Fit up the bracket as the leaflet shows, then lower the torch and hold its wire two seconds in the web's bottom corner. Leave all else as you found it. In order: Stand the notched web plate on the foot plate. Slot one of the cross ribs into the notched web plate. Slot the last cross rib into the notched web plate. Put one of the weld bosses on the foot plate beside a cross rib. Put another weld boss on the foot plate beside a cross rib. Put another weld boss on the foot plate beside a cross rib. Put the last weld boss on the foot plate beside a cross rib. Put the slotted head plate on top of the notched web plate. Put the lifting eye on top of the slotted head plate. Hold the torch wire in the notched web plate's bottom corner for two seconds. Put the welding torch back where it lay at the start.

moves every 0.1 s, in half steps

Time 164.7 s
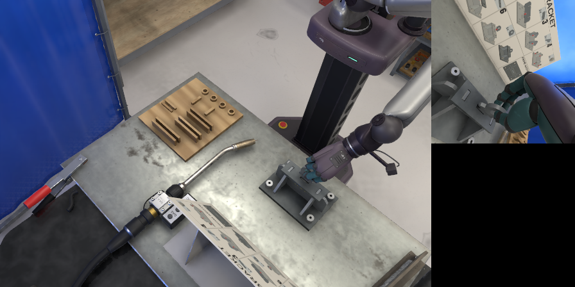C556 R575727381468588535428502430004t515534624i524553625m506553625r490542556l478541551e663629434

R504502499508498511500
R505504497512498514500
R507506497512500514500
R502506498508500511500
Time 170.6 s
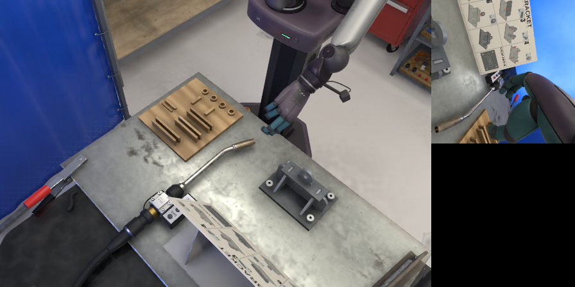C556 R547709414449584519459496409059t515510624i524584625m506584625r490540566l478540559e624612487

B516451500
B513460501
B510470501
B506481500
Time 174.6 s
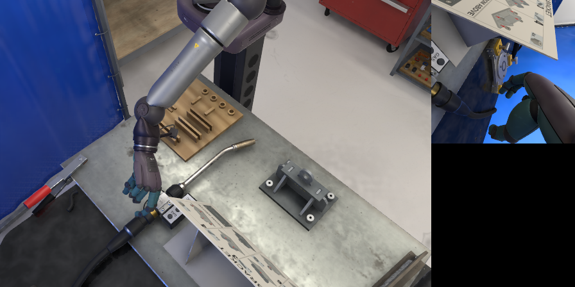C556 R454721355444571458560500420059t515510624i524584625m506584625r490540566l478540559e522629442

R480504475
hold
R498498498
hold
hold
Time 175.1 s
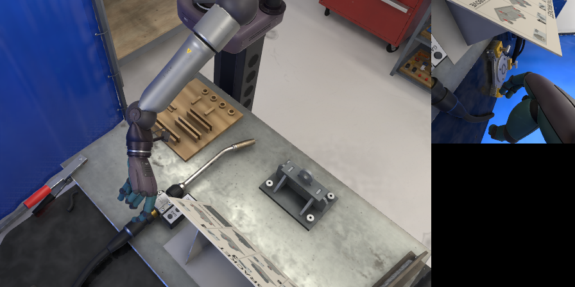C556 R452722353446571455564500423059t515510624i524584625m506584625r490540566l478540559e517632440

R487534494t500505500i500498500m500498500
R476570484t501516499i499492500m500493499r500500498l501500499e471570475
R467604479t500507500i499496500m500497500r500500499l501500500e458596469
R465612474500498500500t500497500i500499500r500500501e454606473
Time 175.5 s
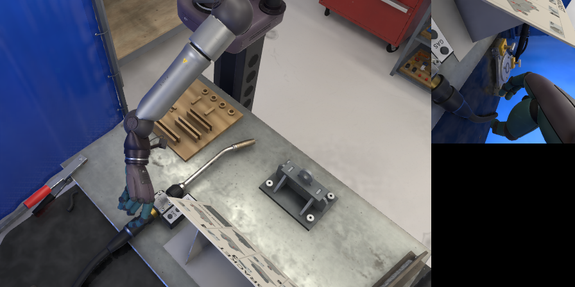C556 R449730350446571455564500423043t515520624i523578625m506579625r490540565l479540559e514640437

R463612476i500502500r500500501
R463608476
R465596476i500501500
R469580477
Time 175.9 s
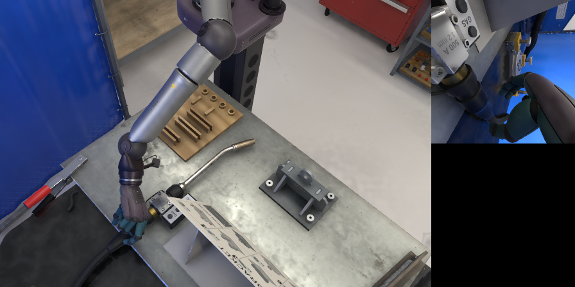C556 R443748346446571455564501423052t515513624i523580625m506580625r490540566l479540559e505656435

R471568479
R473560480
R476546482
R482532487
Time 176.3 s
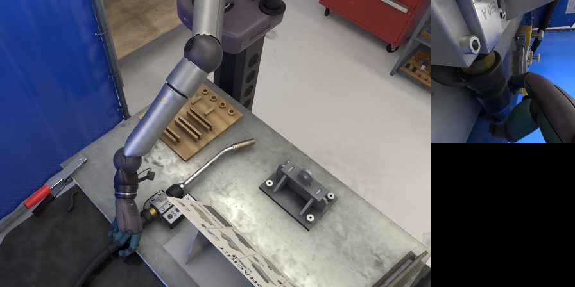C556 R439759342446571455564500423052t515513624i523580625m506580625r490540566l479540559e497667435

R489516492
hold
hold
Rt500505500i500495500m500495500
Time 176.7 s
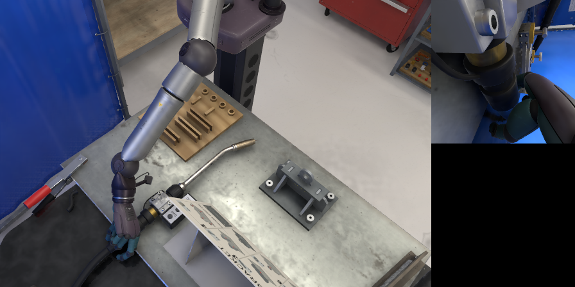C556 R437761341446571455564500423052t515513624i523580625m506580625r490540566l479540559e495670435

hold
Rt500505500i500495500m500495500
Rt500504500i500495500m500495500
Rt500504500i500495500m500495500
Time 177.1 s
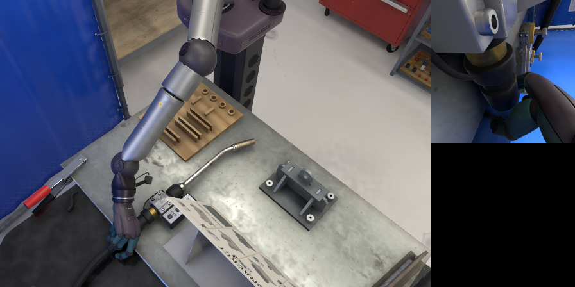C556 R437761341446571455564500423040t515518624i523574625m506574625r490540566l479540559e495670435

Rt500504500i500495500m500495500
Rt500504500i500495500m500495500
Rt500504500i500495500m500495500
Rt500504500i500495500m500495500
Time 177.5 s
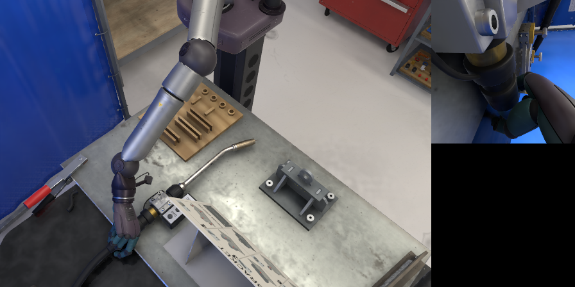C556 R437761341446571455564500423029t515523624i523568625m506567625r490540566l479540559e495670435

Rt500504500i500495500m500495500
Rt500504500i500495500m500495500
R499498504t500504500i500495500m500498500
Rt500505500i500495500m500501500
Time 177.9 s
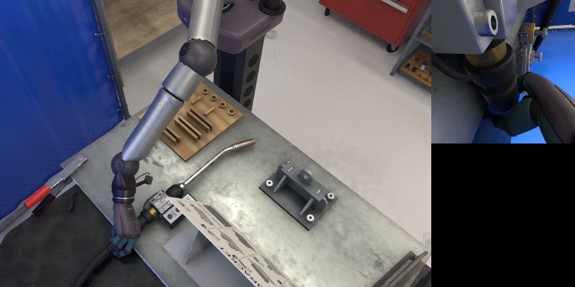C556 R437761341446571455564500424019t515528624i523561625m506563626r490540566l479540559e495670435

Rt499500500i500495500
Rt500499500i500495500
Ri500495500
Rt500507499i500497499m500496499
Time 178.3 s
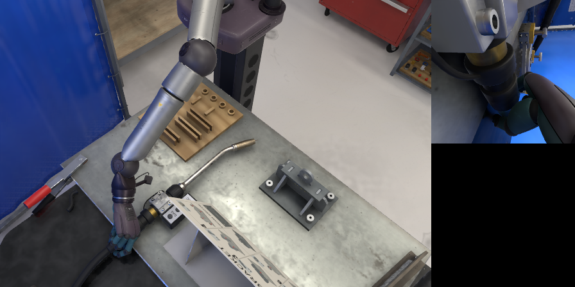C556 R437761341446571455564500424018t515528625i524557626m506565626r490540566l479540559e495670435

Rt501516496i499494497m500492497r500500497l500500498
Rt501518495i498493497m500492497
Rt502518494i498492497m500491496r500500497l500500497
Rt502519493i498490496m499489495r500500497
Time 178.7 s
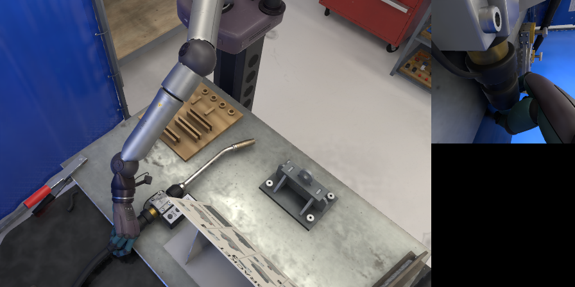C556 R437762341446571455564500424009t515534623i523555625m506563625r490540562l479540556e494670436

Rt502520492i498489495m499488494r500500497l501501498
Rr500500497l501501498
Rt503520493m499487494r500500497l500501498
Rt503523491i498490496m499486494l500500498
R501486504t504526489i497488496m499484493r500501497l500500498
R501472504t504528488i497488495m500484492l500500498
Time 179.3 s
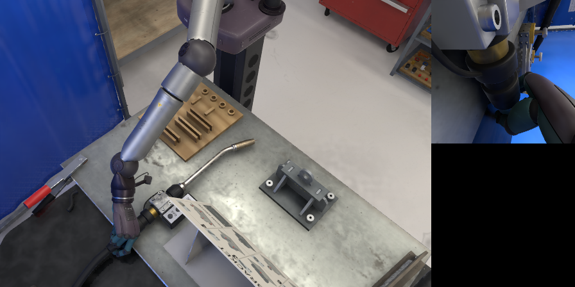C556 R437761341446571455565500424007t515536622i523554624m505562625r490541558l479541552e494670436

R503444507500504500500l500501498
R504410511500506500500t504526489i497486494r499501499
R506382515498508500500e547406497
R507362517498510500500e551396500
